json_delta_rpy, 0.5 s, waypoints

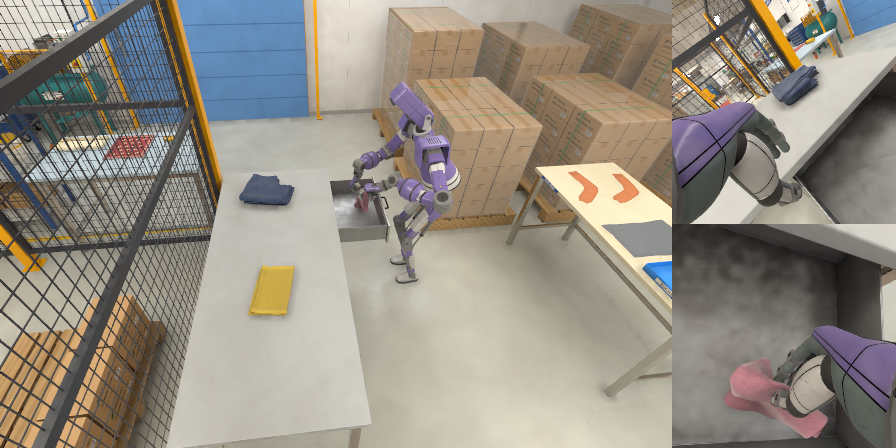R 395 -113 753, -50 25 -83, 74 -37 -56, 5, tips 16 36 124, 23 56 125, 4 56 125, -13 54 123. L 415 219 972, 24 -9 -97, -91 33 -26, 42, tips 15 -18 124, 21 -76 126, 4 -76 126, -13 -76 122. Base. Camera 765 1831 2262, -8 -73 -68, -100 10 1

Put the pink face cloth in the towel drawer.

{"right": {"position": {"x": 41.8, "y": -45.0, "z": -40.0}, "rotation": {"roll": -2.3, "pitch": -4.1, "yaw": 7.4}, "grip": 0.00, "thumb": {"thumb_x": 2.7, "thumb_y": 31.1, "thumb_z": -14.9}, "index": {"index_x": -3.8, "index_y": -16.8, "index_z": -7.7}, "middle": {"middle_x": 0.6, "middle_y": -7.9, "middle_z": -3.6}, "ring": {"ring_x": 0.3, "ring_y": -2.4, "ring_z": -0.9}}, "left": {"position": {"x": -0.1, "y": 0.0, "z": 0.0}, "thumb": {"thumb_x": 0.1, "thumb_y": 0.2, "thumb_z": 0.0}, "index": {"index_x": 0.0, "index_y": -0.1, "index_z": 0.0}, "middle": {"middle_x": 0.0, "middle_y": -0.1, "middle_z": 0.0}, "ring": {"ring_x": 0.0, "ring_y": 0.6, "ring_z": 0.0}}}
